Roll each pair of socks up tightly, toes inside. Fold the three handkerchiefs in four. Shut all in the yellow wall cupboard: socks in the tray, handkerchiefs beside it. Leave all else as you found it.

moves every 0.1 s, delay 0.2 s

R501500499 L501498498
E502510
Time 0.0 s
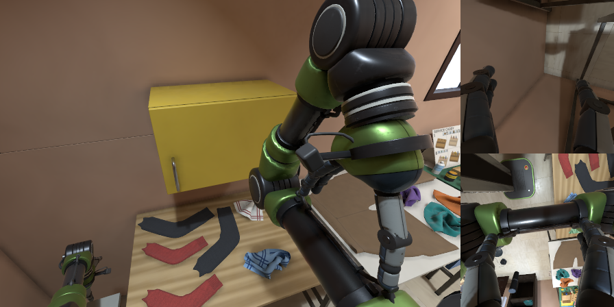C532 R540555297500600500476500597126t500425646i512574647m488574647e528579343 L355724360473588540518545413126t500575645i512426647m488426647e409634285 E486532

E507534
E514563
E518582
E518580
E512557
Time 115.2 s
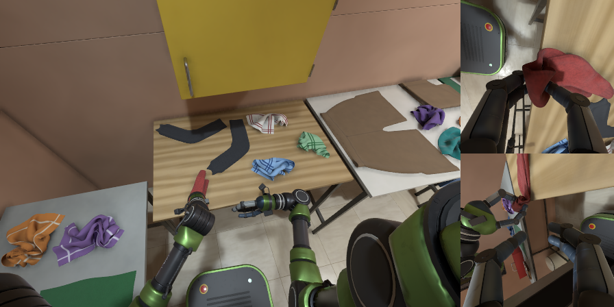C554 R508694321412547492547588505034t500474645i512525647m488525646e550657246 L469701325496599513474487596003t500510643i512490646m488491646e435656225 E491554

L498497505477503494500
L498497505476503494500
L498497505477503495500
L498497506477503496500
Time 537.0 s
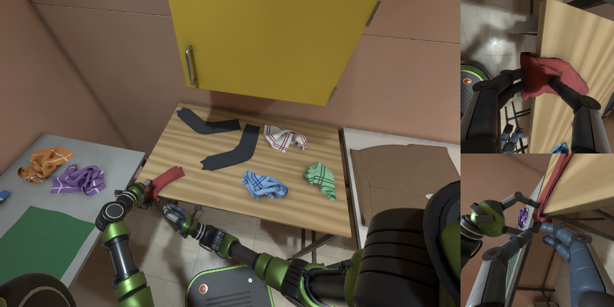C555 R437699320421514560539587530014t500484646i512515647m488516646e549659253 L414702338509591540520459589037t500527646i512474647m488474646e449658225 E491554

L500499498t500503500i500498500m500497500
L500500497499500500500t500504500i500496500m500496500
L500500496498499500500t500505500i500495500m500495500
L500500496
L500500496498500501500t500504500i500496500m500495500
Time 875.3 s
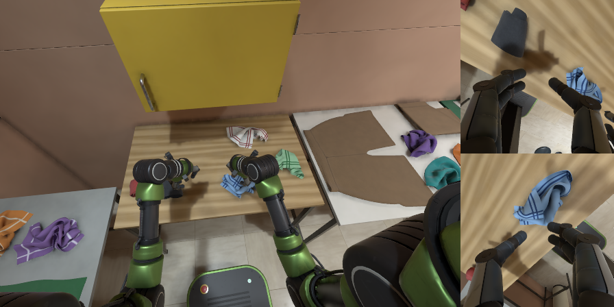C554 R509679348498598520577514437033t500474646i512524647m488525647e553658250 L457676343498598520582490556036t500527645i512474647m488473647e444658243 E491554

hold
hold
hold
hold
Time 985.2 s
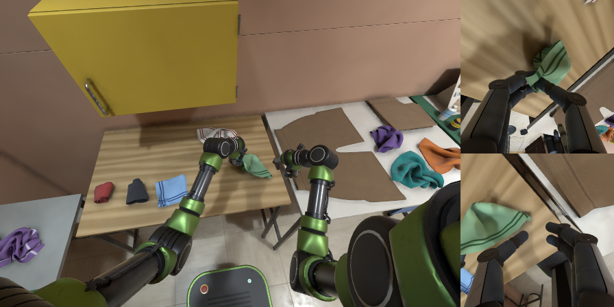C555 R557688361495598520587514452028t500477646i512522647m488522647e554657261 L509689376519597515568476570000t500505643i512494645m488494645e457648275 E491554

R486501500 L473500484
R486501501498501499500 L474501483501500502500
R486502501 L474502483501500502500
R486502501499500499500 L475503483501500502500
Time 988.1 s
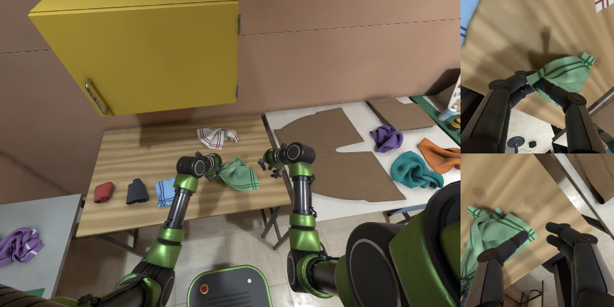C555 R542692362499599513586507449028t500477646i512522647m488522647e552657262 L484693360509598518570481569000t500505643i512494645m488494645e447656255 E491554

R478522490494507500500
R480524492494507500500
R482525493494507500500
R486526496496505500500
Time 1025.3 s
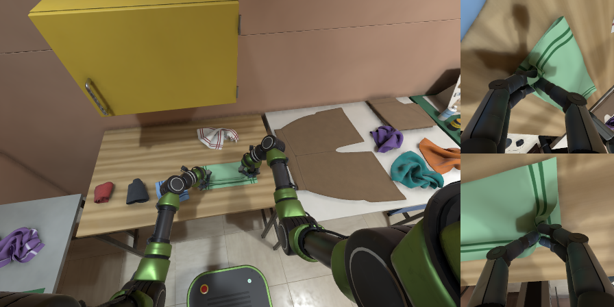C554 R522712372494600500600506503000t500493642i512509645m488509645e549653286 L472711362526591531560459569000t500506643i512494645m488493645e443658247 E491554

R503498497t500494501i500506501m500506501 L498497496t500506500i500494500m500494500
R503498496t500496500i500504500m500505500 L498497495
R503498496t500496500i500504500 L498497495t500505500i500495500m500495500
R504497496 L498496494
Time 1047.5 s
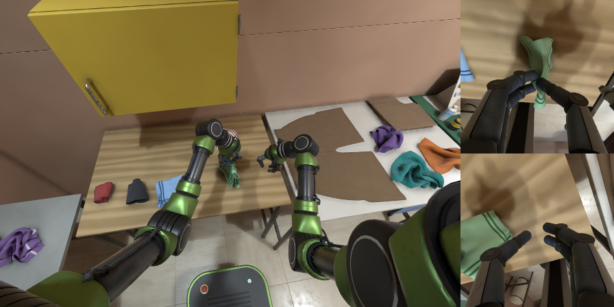C554 R541693370483598511594520473019t500482645i512517646m488518647e555656275 L499685372501600500599499516000t500506642i512493645m488493644e457643287 E491554

L503487497
hold
hold
hold
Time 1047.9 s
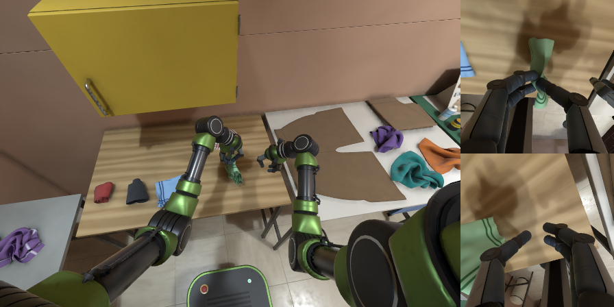C554 R541693370483598511594520473019t500482645i512517646m488518647e555656275 L501680371503600500599497516000t500506642i512493645m488493644e457643287 E491554

hold
hold
hold
hold
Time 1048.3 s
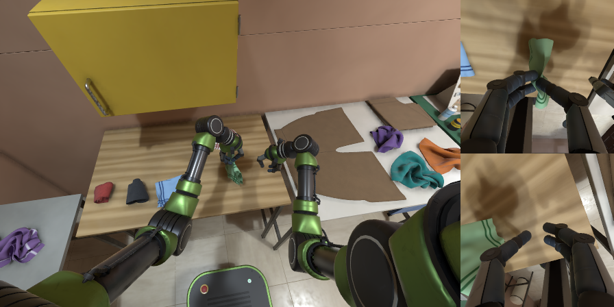C554 R541693370483598511594520473019t500482645i512517646m488518647e555656275 L501680371503600500599497516000t500506642i512493645m488493644e457643287 E491554

hold
hold
hold
hold
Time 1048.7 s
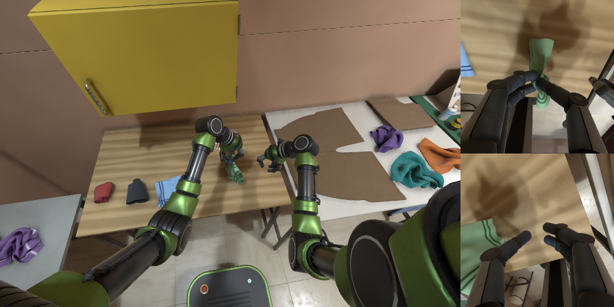C554 R541693370483598511594520473019t500482645i512517646m488518647e555656275 L501680371503600500599497516000t500506642i512493645m488493644e457643287 E491554

hold
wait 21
L496503497501500498500
L493507495
L489510493501500497500
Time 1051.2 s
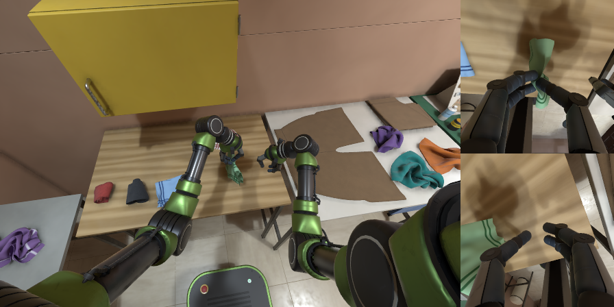C554 R541693370483598511594520473019t500482645i512517646m488518647e555656275 L501680371503600500599497516000t500506642i512493645m488493644e457643287 E491554

L488511493501500496500
L487512493501500496500
L485513493501500496500
L485512494501500495500
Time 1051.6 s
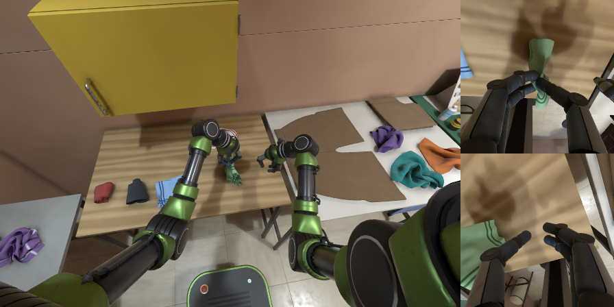C554 R541693370483598511594520473019t500482645i512517646m488518647e555656275 L499682369506600501599494516000t500506642i512493645m488493644e455645284 E491554

L483512494501500495500
L482512494501500494500
L480512494501500493500
L479512494501500493500
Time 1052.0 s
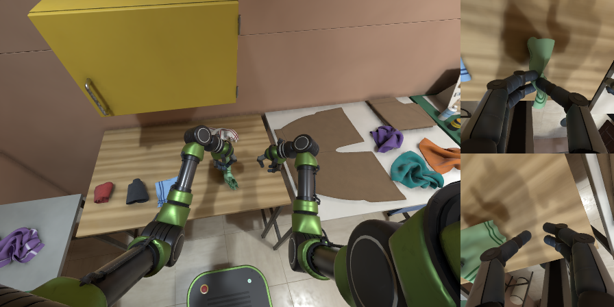C554 R541693370483598511594520473019t500482645i512517646m488518647e555656275 L494687368512599502598488516000t500506642i512493645m488493644e452648280 E491554

L479512495501500493500
L479513495501500493500
L479513495501500493500
L479513495501500493500
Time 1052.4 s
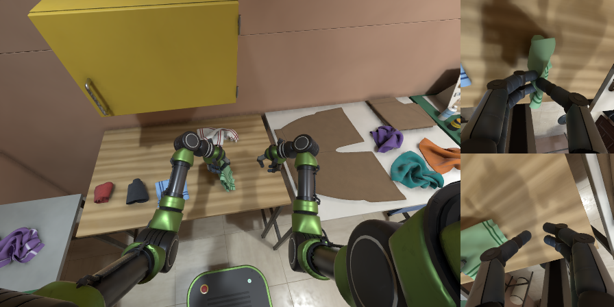C554 R541693370483598511594520473019t500482645i512517646m488518647e555656275 L488691366519598503597480515000t500506642i512493645m488493644e448650276 E491554

L479514495501500493500
L480514495501500493500
L480514495501500493500
L480514494501500493500
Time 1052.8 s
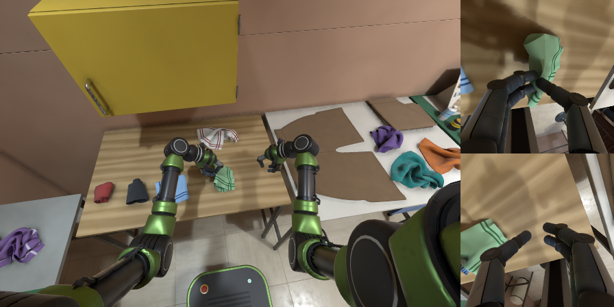C554 R541693370483598511594520473019t500482645i512517646m488518647e555656275 L481695365527596504595473515000t500506642i512493645m488493644e444651274 E491554

L480514495502500493500
L481514495501500494500
L481513496501500494500
L481513496501500494500
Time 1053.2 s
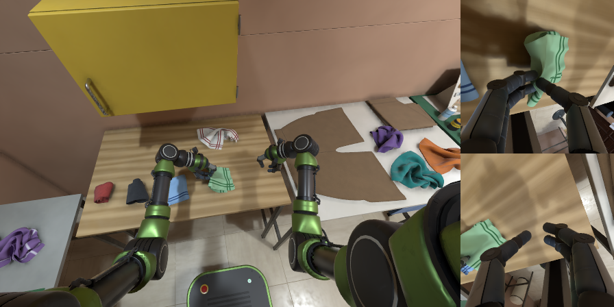C554 R541693370483598511594520473019t500482645i512517646m488518647e555656275 L475700364535594505592465515000t500506642i512493645m488493644e441652271 E491554

L482512496501500494500
L482512496501500495500
L483512496501500495500
L484511497501500496500
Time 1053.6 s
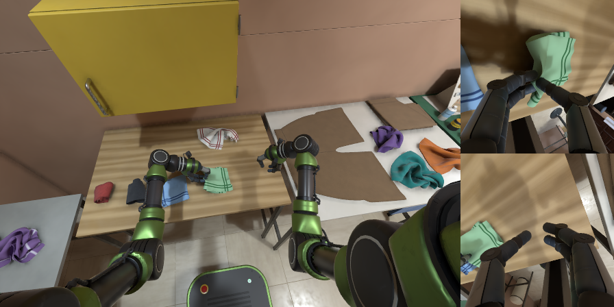C554 R541693370483598511594520473019t500482645i512517646m488518647e555656275 L469705363542591506590458514000t500506642i512493645m488493644e439652271 E491554

L484511497501500496500
L485510497501500496500
L486509497501500496500
L491506497
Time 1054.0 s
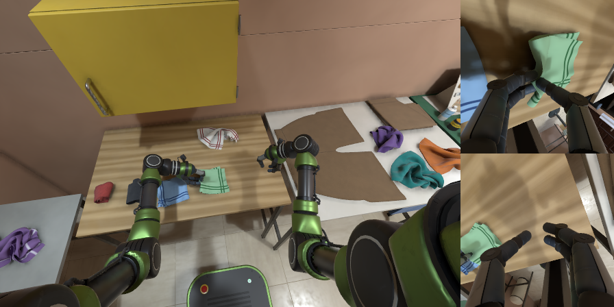C554 R541693370483598511594520473019t500482645i512517646m488518647e555656275 L464709362546588507587453514000t500506642i512493645m488493644e437652271 E491554

hold
hold
hold
hold
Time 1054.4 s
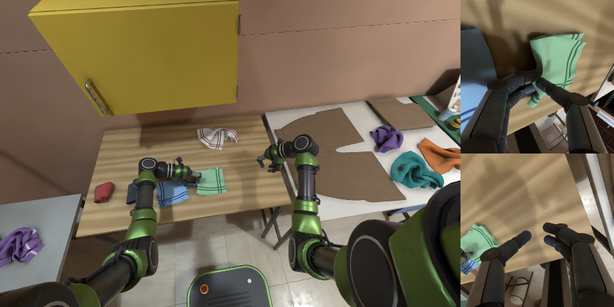C554 R541693370483598511594520473019t500482645i512517646m488518647e555656275 L460711361549587508585450514000t500506642i512493645m488493644e435652272 E491554

L497500499
L494501498
L491501498
L491501498
L490501498
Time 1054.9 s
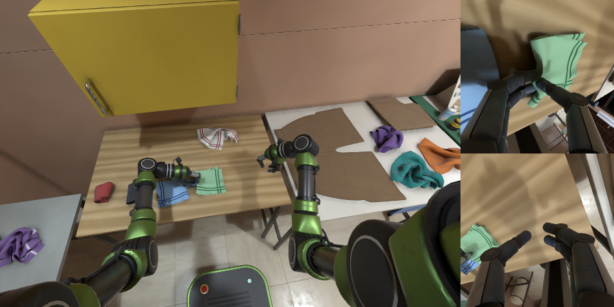C554 R541693370483598511594520473019t500482645i512517646m488518647e555656275 L459712361549587508586450514000t500506642i512493645m488493644e435652272 E491554

L491501498
L493501498
hold
hold
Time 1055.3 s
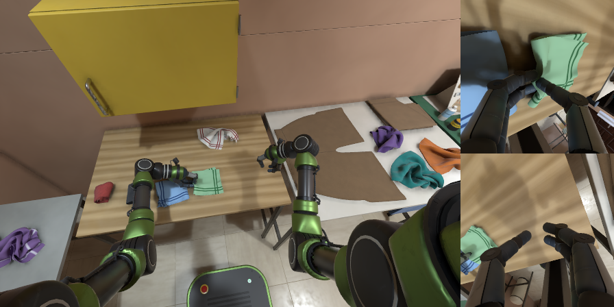C554 R541693370483598511594520473019t500482645i512517646m488518647e555656275 L456712361549587508586450514000t500506642i512493645m488493644e434651272 E491554

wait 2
Lt500496499m500504499
L499498499t500501501i500499500m500499500
Lt500508503i500494502m500494502
L498497499t500511503i500491502m500491502
L498498499t500511503i500491502m500491502
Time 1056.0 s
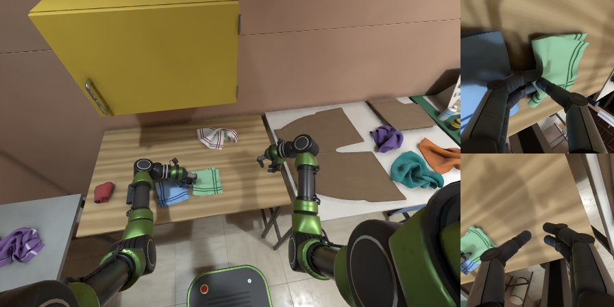C554 R541693370483598511594520473019t500482645i512517646m488518647e555656275 L455712361549587508586450514000t500507643i512492645m488492645e434651273 E491554

L497497499t500506501
L497497499t500504500i500495500m500495500
L496497499t500504500i500496500m500496500
L496497499t500504500i500496500m500496500
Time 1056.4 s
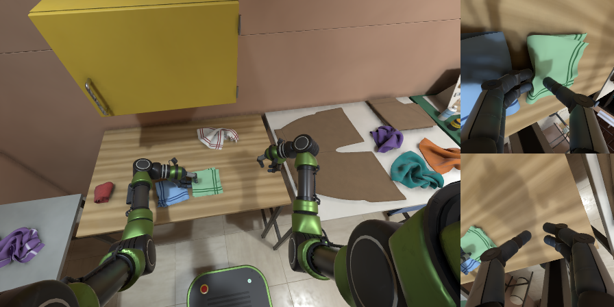C554 R541693370483598511594520473019t500482645i512517646m488518647e555656275 L454712361549587508586450514018t500518645i512483647m488484647e433651273 E491554

L496497499
L495494499500499501500
L493491498499498502500
L491489498499498503500
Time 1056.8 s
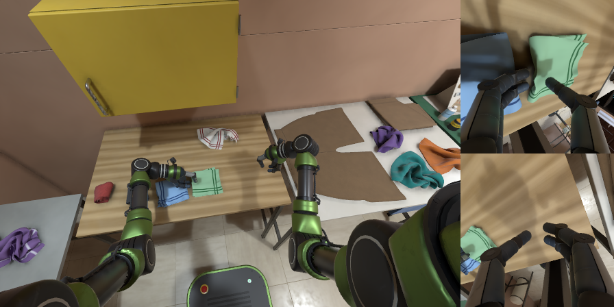C554 R541693370483598511594520473019t500482645i512517646m488518647e555656275 L453711361549587508586450514026t500522645i512479647m488479647e433651273 E491554

L491488498499498504500t500502500i500498500m500498500
L491488499500498504500
L492487499500498504500
L496485501501496505500
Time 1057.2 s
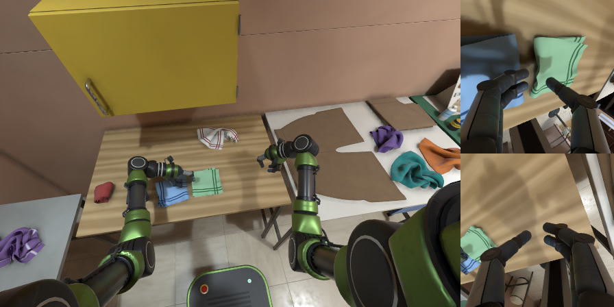C554 R541693370483598511594520473019t500482645i512517646m488518647e555656275 L450708360546588508587453516028t500523645i512478647m488478647e433652271 E491554

L502482503502493507500
L507481505503491508500
L510480505503491508500
L510480506503490509500
